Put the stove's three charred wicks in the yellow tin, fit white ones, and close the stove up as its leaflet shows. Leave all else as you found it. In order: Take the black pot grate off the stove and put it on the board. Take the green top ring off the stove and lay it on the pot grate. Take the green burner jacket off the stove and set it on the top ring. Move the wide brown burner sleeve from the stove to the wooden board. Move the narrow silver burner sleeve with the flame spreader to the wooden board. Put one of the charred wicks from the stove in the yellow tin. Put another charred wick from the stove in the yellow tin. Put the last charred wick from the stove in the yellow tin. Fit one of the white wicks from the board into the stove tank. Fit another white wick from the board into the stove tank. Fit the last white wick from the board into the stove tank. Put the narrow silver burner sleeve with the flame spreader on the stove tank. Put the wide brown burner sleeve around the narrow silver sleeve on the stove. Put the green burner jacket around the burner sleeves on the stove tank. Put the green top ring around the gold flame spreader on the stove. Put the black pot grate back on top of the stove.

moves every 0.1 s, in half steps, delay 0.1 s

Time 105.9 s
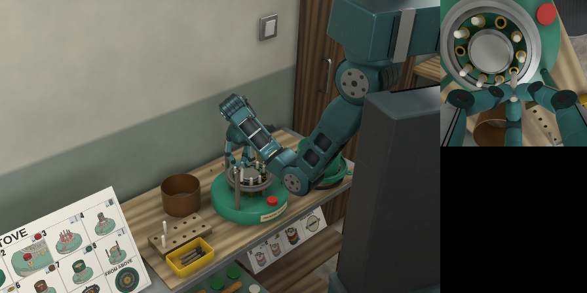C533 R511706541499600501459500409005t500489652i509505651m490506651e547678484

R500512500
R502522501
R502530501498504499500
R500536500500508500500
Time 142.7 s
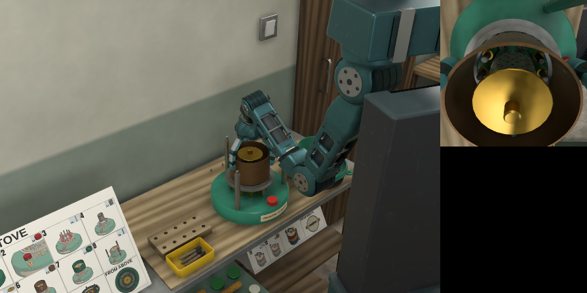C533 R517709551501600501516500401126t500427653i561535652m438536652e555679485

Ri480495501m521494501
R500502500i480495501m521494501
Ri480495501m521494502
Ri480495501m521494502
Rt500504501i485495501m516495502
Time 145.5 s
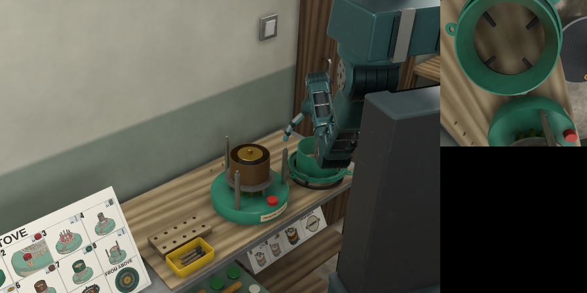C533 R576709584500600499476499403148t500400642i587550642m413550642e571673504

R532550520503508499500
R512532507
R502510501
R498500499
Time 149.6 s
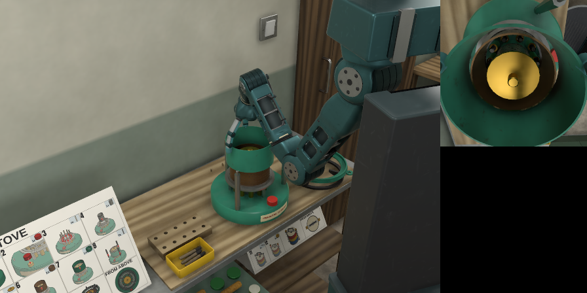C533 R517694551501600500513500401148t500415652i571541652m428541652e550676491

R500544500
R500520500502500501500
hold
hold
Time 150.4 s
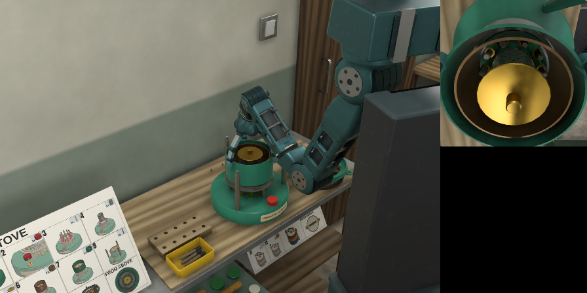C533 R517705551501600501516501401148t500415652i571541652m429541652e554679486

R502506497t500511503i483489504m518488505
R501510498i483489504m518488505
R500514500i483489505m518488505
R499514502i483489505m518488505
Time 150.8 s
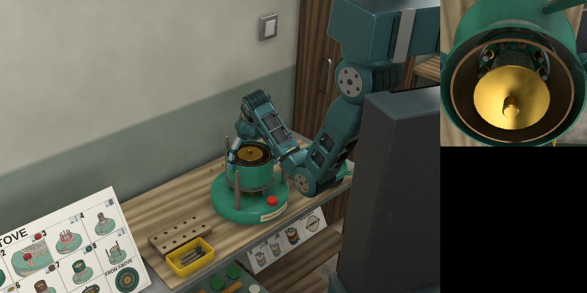C533 R518707551500600503516503401148t500415652i571541652m429541652e555679485

Ri483488505m518488505
Ri483488505m518488505
R501500498i483488505m518487505
Ri483488505m518487505
Rt500508503i487491504m513491504
Rt500503501i496497502m504497502
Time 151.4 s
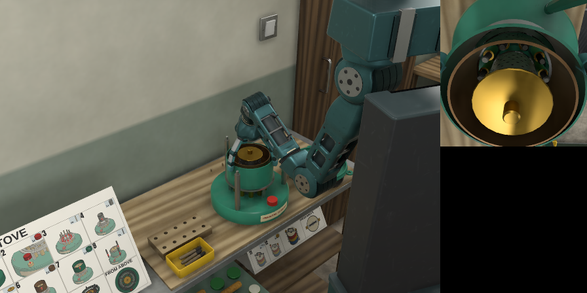C533 R518708551500600502516502401148t500414651i572541652m428542652e555680484

R500498500t500499500i501500500m499500500
Rt500499500i501501500m499501500
R500492500t500498499i501501500m499501500
R500472500t500498499i502501500m498501500
R502450501t500496497i505503498m495503498
R509434505500506500500t500498499i504502498m496502498
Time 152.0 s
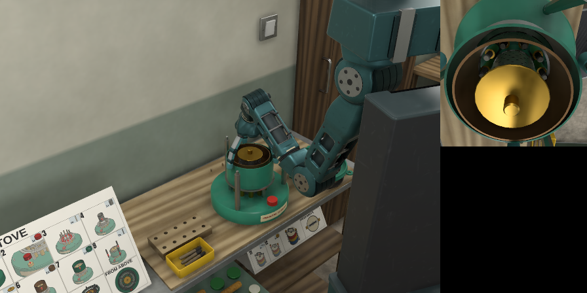C533 R518702551500600503516503401148t500411650i575543651m425543651e554679486

R520434510500514500500m498501499
R544450524500520500500t500501501
R568474539497522501500
R585498549497524501500
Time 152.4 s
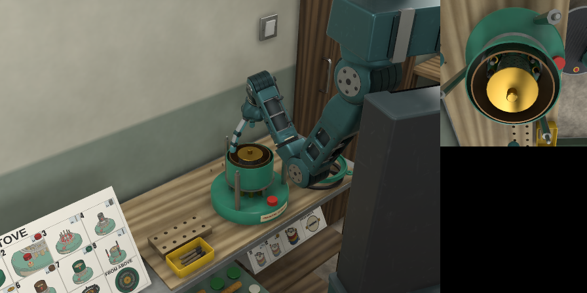C533 R524692555500600503505503400148t500410650i577545650m423545650e552677491

R594516553497526501500t500501500i499500500
R594526553498526499500
R591532551498526499500
R589538550498526499500
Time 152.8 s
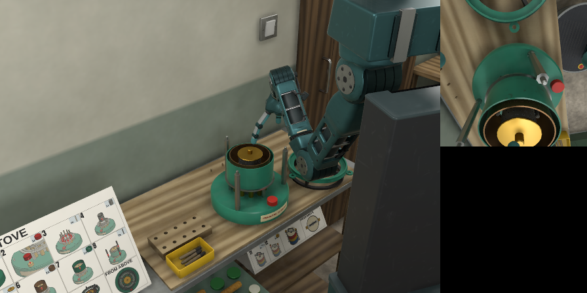C533 R546697567500600500484500401148t500411650i577544650m423545650e560676497

R589542550500528500500
R588546552500528500500
R586550551500526500500
R582558546500526500500
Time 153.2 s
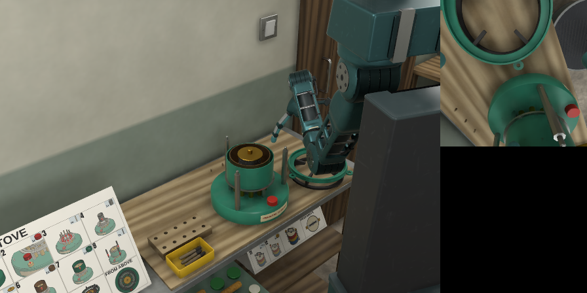C533 R563705576499600499467499406148t500411650i577544650m423545650e565675500

R575566542501526498500
R564578537501526498500
R553586532501526498500
R534584521503524499500
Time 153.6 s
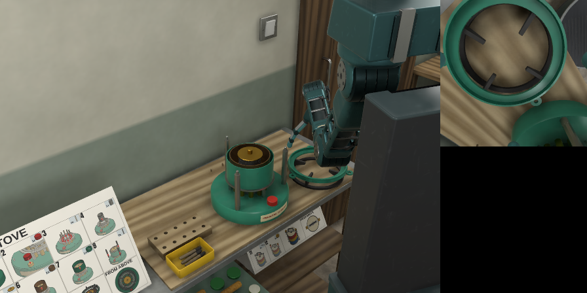C533 R580723586499600498447497415148t500411650i577544650m423545650e571672506

R515572509503518499500
R502542504503510499500
R499514502
hold
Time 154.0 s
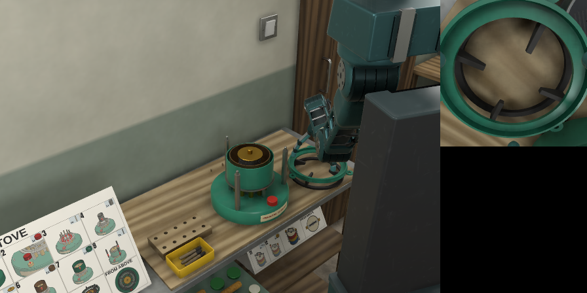C533 R582733587498600499439498420148t500411650i577544650m423545650e572671508

hold
R497510498501500498500
R494520499499500497500
R496528500
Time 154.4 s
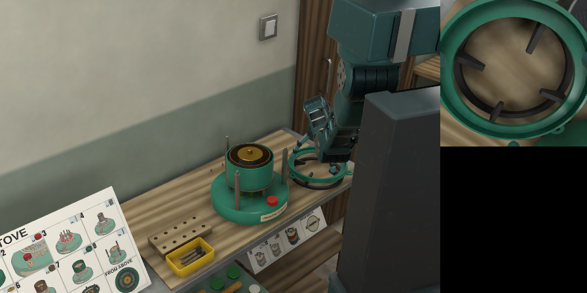C533 R581734587499600499439499420148t500411650i577544650m423545650e572671507

R497530501
R498526499
R500518500
hold
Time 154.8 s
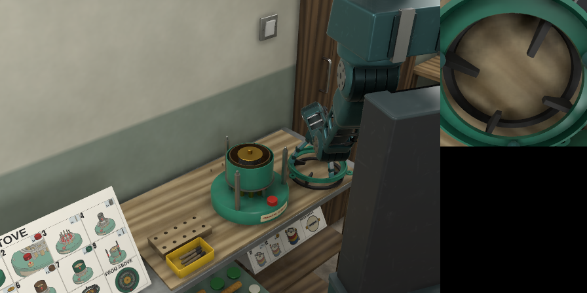C533 R581740587500600499439499420148t500411650i577544650m423545650e571670508

hold
R501506498t500492495i506504496m494504496
Rt500480487i514508491m487507492
R501506498t500476483i517510489m484509489
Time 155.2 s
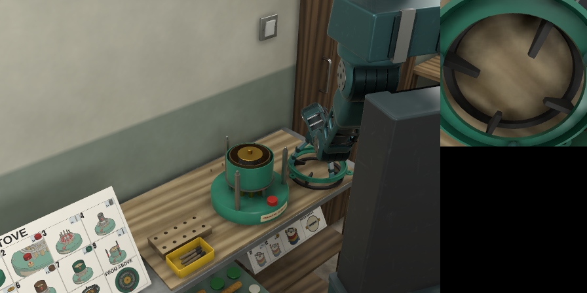C533 R581740587500600499439499420148t500406646i580546647m420546648e571670508

Rt500481486i515509489m483510488
Rt500482487
Rt500479487i516509489
Rt500478487
Rt500479487
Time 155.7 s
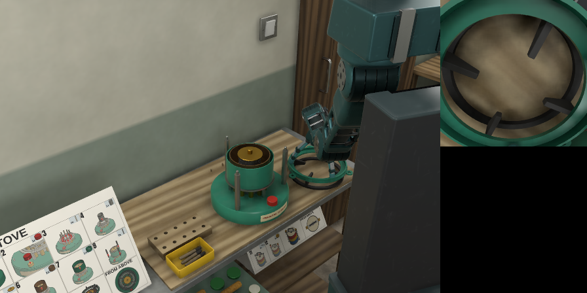C533 R581740587499600499439499420148t500406644i580546647m420546649e571670509

Rt500477486m484509488
hold
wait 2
R502492501
R502480501
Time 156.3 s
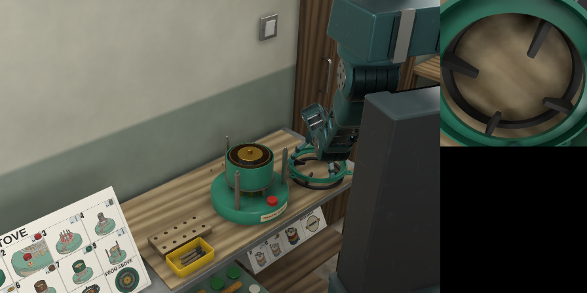C533 R581740587499600499439499420148t500404646i580546648m421546649e571670509

R502464501501496498500
R499450497500494500500
R498426499500490500500
R498404499500486500500
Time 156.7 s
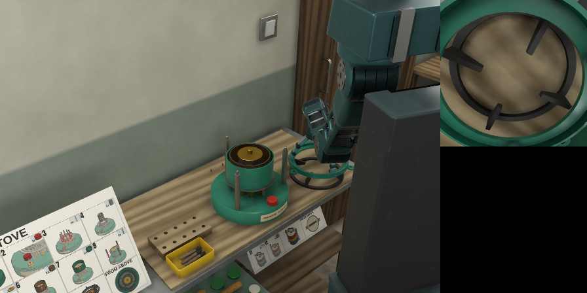C533 R581734587500600499441499419148t500403645i580546648m421545649e571671507

R493392496500482500500
R486392492500482500500
R473396486500482500500
R458402477500482500500
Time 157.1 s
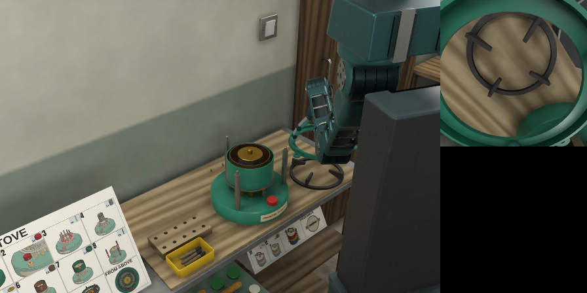C533 R579710585500600499453500412148t500403645i580546648m422545649e571671507

R438418467499482502500
R423436457499482502500
R413460451498482499500
R407480445498482499500
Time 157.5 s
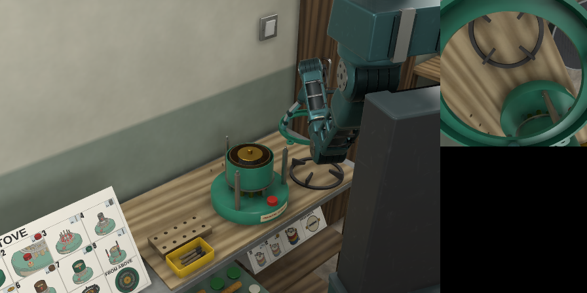C533 R565694578500600500465500406148t500403645i580546648m422545649e565672505

R403492443500482500500
R404494446500482500500
R404496446497484501500
R404494446497484501500
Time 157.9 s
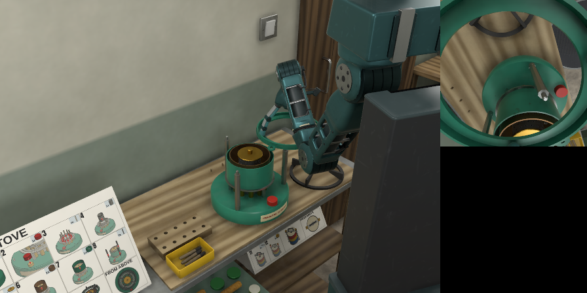C533 R548692568501600500476500403148t500403645i580546648m422545649e559674500

R404496446500482500500
R407498445500482500500
R417504452497484501500
R432512461497486501500
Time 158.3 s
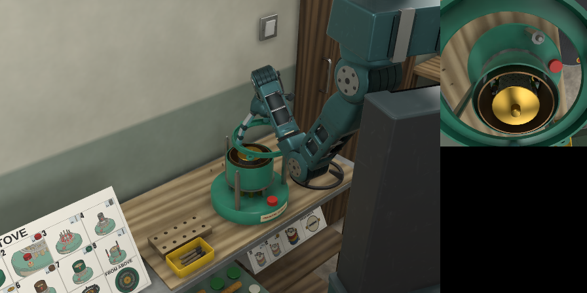C533 R527692556501600500489500401148t500402645i580546648m422545649e551675494

R458522477499490502500
R483526490499494502500
R497516498
R500504500500498500500
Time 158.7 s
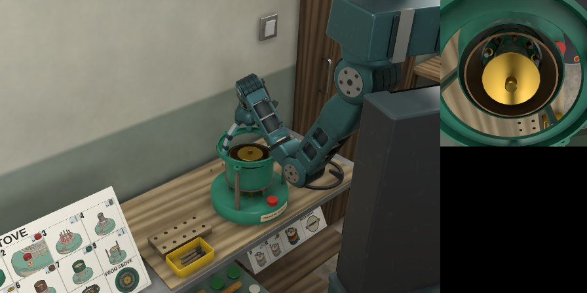C533 R517697550501600499497499400148t500402645i580546648m422545649e549676490

hold
hold
R501498498499502502500
R501500498498504503500
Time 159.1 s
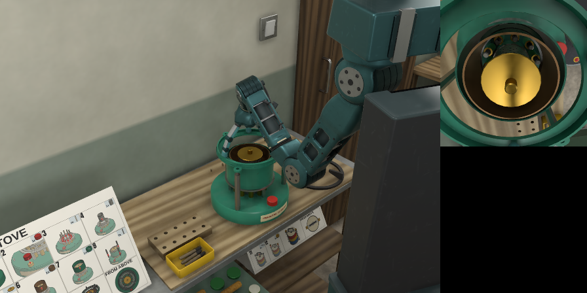C533 R517697550501600499497499400148t500402645i580546648m422545649e549676490

R500508500
R502516501
R503520499
R501520498
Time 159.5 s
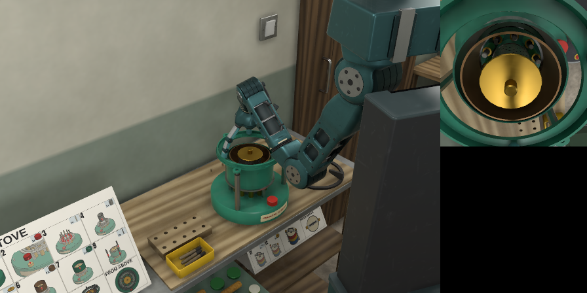C533 R517699550500600498496498400148t500402645i580546648m422545649e550677490

R498512499
hold
R500502500
hold
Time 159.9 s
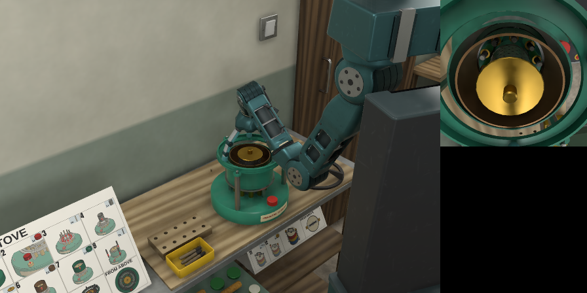C533 R517702550500600497496497400148t500402645i580546648m422545649e551677489

Rt500508505i497498502m501499501
R500500500t500510505i493496503m506496503
R500498500t500521508i478487508m521488507
Rt500530508i464479508m536479508
R501496498t500528507i467481506m533481506
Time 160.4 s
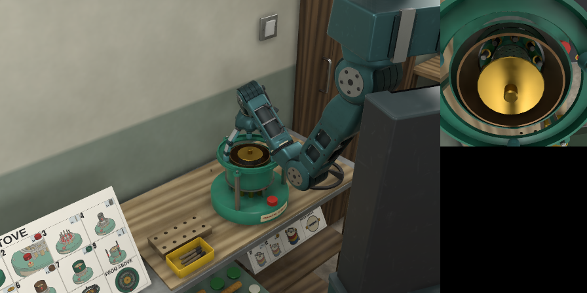C533 R517701550500600498496498400148t500414650i571541652m430540653e551677489

R501484498500502500500t500512504i484490504m516491504
R504460505500504500500t500480495i526515493m473515493
R518452513501506498500t500476494i534520490m466520490
R536458525501510498500i526515492m474515492
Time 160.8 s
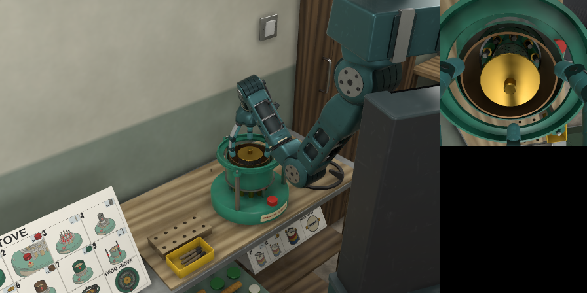C533 R518695551500600498494498400128t500423654i561535656m439535656e550676490

R561474538500512500500i509505496m491505496
R582488550500512500500
R592500556502514501500m502499500
R593506559502514501500
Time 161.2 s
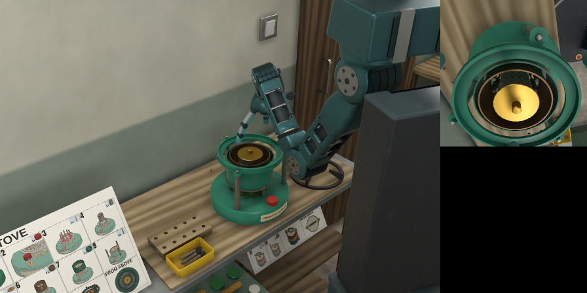C533 R532691559500600499485499401148t500411650i577545650m422545650e552674497

R591512558501516498500
R589516557501516498500
R588520556503514499500
R590524555503514499500
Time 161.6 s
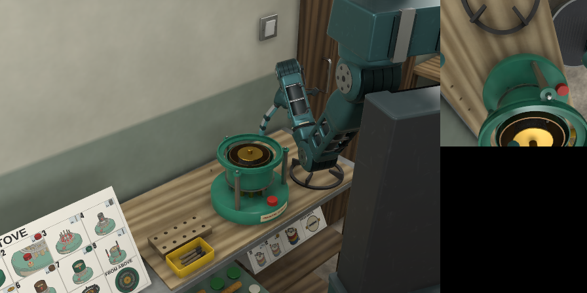C533 R554694573499600499473499404148t500411650i577545650m424544650e562673503

R589530554503514499500
R585540552503514499500
R577552550501516498500
R571562546501516498500
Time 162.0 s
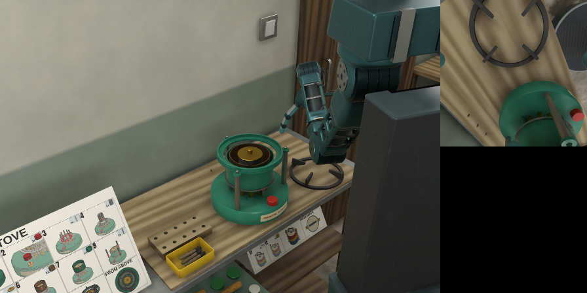C533 R570701583499600499464499407148t500411650i577545650m424544650e568671507

R560576539503514499500
R550588533503514499500
R536596525503514499500
R524600515503514499500
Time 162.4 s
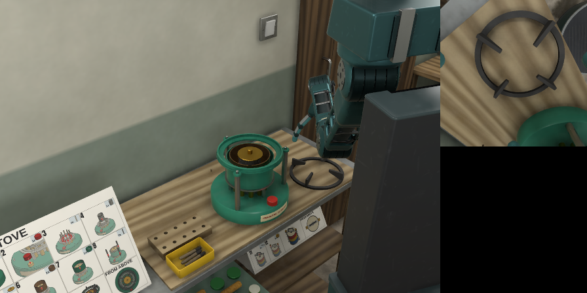C533 R584721592499600499453499412148t500411650i577545650m424544650e573669511

R510592506501512498500
R501574503501510498500
R497542501503506499500
R498516499
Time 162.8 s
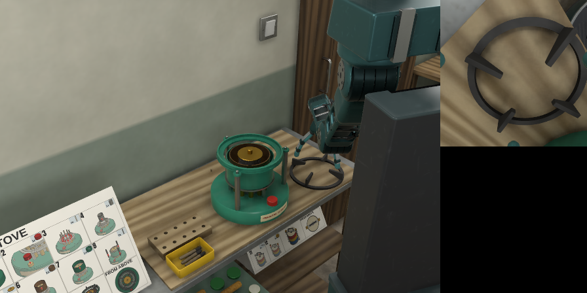C533 R585736593499600499446499416148t500411650i577545650m424544650e573667513

hold
hold
R498520499t500497498i503502498m497502498
R497540501t500494496i505503496m494503496
